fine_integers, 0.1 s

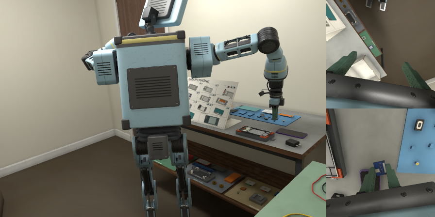R 71 -664 68, 1 -1 -100, 86 -50 2, 26. L 400 163 364, 0 0 -100, 0 100 0, 110. Base. Camera -1405 -126 613, 96 7 -29, 4 -100 -9
7123,-66405,6759,27138,15577,156,2555,40025,16310,36419,9,-31393,41,11000,0,0,0

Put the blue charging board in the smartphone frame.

4101,-64309,6683,23575,20570,133,2193,40033,16310,36413,9,-31394,40,11000,2,0,-1
